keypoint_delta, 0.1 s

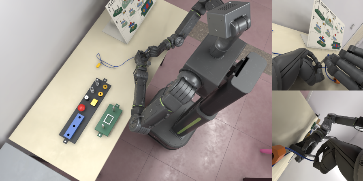R 157 1210 708, -98 14 14, -17 -15 -97, 0, tips 14 33 91, 16 43 92, 6 38 53, -9 36 47, -18 35 43. L 159 1263 718, 61 40 69, 76 -5 -64, 7, tips 15 -25 91, 16 -51 92, 5 -38 52, -9 -36 47, -18 -35 43. Base. Camera 1292, 7 94 35, 100 -8 0

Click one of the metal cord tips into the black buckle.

R494487505506526500503521492t502511494i502490493m500500500r500500500l500500500 L500501500495500504505500495t503482490i502517488m500500500r500500500l500500500 B500500500
